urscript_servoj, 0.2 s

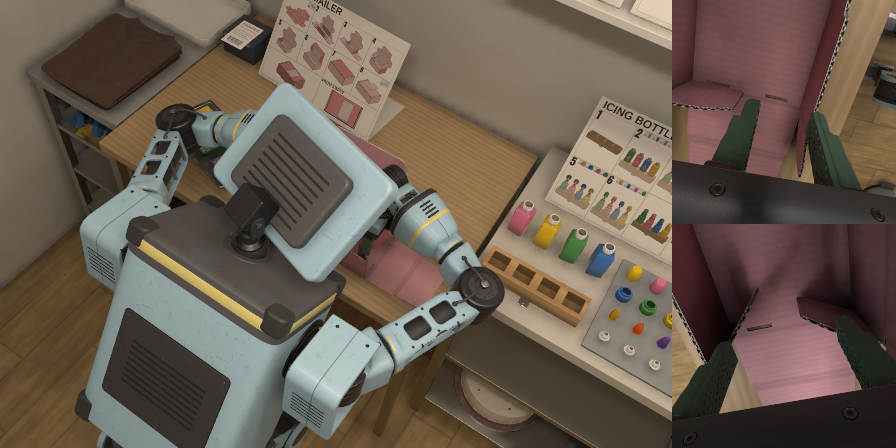R joints 119 28 -82 102 87 -97 -17, 500 -94 87, 0 0 -100, 100 2 0, 82. L joints 116 31 -74 113 87 -99 -8, 460 94 112, 3 -8 -100, -100 -2 -3, 39. Torso joints 306. Base. Camera -382 -461 1445, 51 28 -81, 56 -82 7
servoj([2.0786, 0.4838, -1.4283, 1.7844, 1.5256, -1.6855, -0.2996]) # right
rq_move(66) # right
servoj([2.0167, 0.5457, -1.2847, 1.9794, 1.5271, -1.7308, -0.1383]) # left
rq_move(164) # left
set_torso([0.306])
set_base([0.000, 0.000, 0.0000])

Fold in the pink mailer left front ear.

servoj([2.0723, 0.4869, -1.4355, 1.7922, 1.5119, -1.6768, -0.2974]) # right
rq_move(64) # right
servoj([2.0260, 0.6230, -1.2847, 2.1383, 1.5537, -1.7121, -0.0539]) # left
rq_move(229) # left
set_torso([0.303])
set_base([0.000, 0.000, 0.0002])
